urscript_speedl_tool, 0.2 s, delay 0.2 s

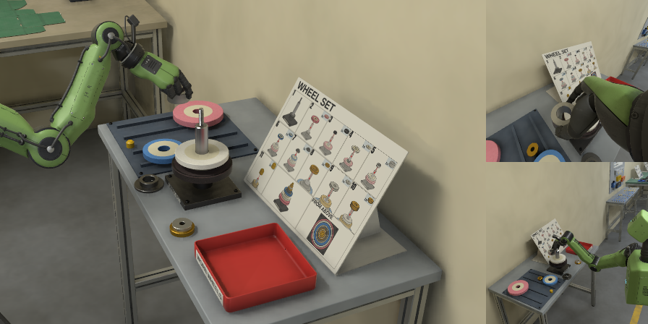R -150 703 1540, 30 84 45, 84 0 -55, 33, tips 15 13 124, 15 78 125, 7 45 63, -10 42 56. Base. Camera 930, 1 50 86, 100 -2 0

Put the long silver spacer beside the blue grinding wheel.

speedl(in_tool([-0.068, -0.115, 0.216, 0.22, -0.01, -0.36]), a=5)
rq_move(207)
set_thumb([0.000, 0.000, 0.000])
set_index([0.000, 0.000, 0.000])
set_middle([0.000, 0.000, 0.000])
set_ring([0.000, 0.000, 0.000])
set_base([0.000, 0.000, 0.00])
